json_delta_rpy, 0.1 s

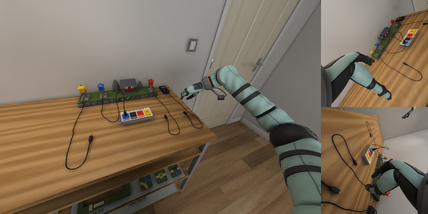R 639 -293 115, 47 11 -87, 3 99 15, 12, tips 13 22 104, 13 57 106, 6 36 62. L 456 270 311, 0 0 -100, -99 16 0, 81, tips 13 10 103, 18 -89 104, 3 -90 105. Base. Camera 210 -25 407, 77 -24 -59, -26 -96 6

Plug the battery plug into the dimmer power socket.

{"right": {"position": {"x": -1.1, "y": -7.7, "z": -14.3}, "rotation": {"roll": -1.8, "pitch": -2.7, "yaw": 2.0}}}
